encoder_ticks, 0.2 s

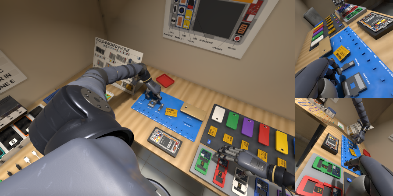R joints 26 25 -35 85 84 -76 -73, 460 -65 89, -4 26 -97, -13 96 26, 96, tips 15 -12 123, 21 106 124, 4 106 125, -13 107 122, -28 104 102. L joints 31 58 -45 55 113 -69 -94, 462 456 37, -7 -5 -100, -37 93 -2, 33, tips 16 -13 109, 15 -80 111, 6 -44 74, -10 -40 66, -22 -39 59. Torso joints 814. Base. Head 51 51. Camera 98 60 716, 39 49 -78, 78 -62 0
2345,2333,1648,3017,2999,1184,1217,96,15,-12,123,21,106,124,4,106,125,-13,107,122,-28,104,102,2396,2705,1532,2675,3337,1258,982,33,16,-13,109,15,-80,111,6,-44,74,-10,-40,66,-22,-39,59,814,0,0,2048,2633,2629

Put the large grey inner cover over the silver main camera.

2345,2332,1648,3017,2999,1183,1217,96,15,-12,123,21,106,124,4,106,125,-13,107,122,-28,104,102,2382,2682,1534,2646,3334,1270,957,34,15,-13,109,15,-80,111,6,-44,74,-10,-40,66,-21,-39,59,814,0,0,2048,2632,2629
